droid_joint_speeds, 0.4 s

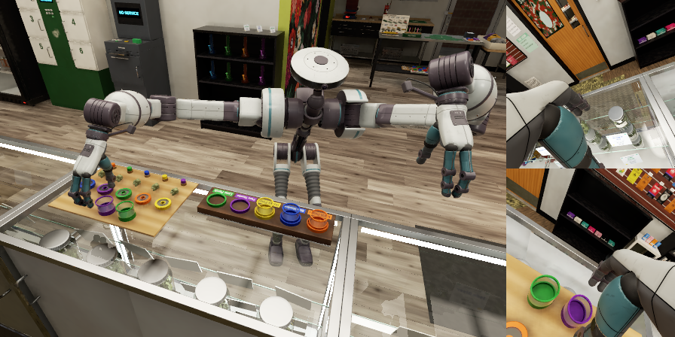R joints -5 95 60 81 82 -73 15, 689 -772 84, -1 0 -100, 94 -33 0, 83, tips 21 6 154, 30 109 155, 5 109 155. L joints 146 39 -73 87 76 -95 45, 832 172 265, 0 0 -100, -100 0 0, 119, tips 21 14 152, 30 -130 154, 6 -130 154. Torso joints 282. Base. Camera 1462 -301 678, -84 2 -54, 1 100 2

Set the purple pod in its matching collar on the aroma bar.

[-0.03, -0.05, -0.06, 0.08, -0.03, 0.09, 0.06, 0.40, 0.000, 0.008, 0.000, 0.001, -0.011, 0.000, 0.000, -0.013, 0.000, 0.00, 0.00, 0.00, 0.00, 0.00, 0.00, 0.00, 0.00, 0.000, 0.000, 0.000, 0.000, 0.000, 0.000, 0.000, 0.000, 0.000, 0.000, 0.000, 0.000, 0.000]
